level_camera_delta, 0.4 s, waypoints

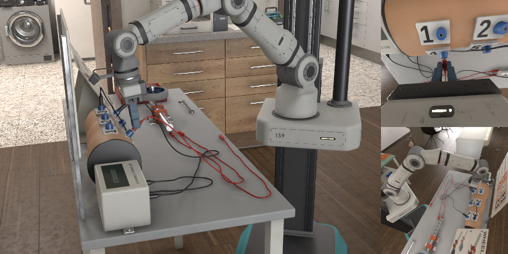R -164 470 1386, 11 99 2, -27 1 96, 11. Base. Camera 624, -1 33 94, 100 3 0

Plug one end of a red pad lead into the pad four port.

R489511497500500501489 B500500500
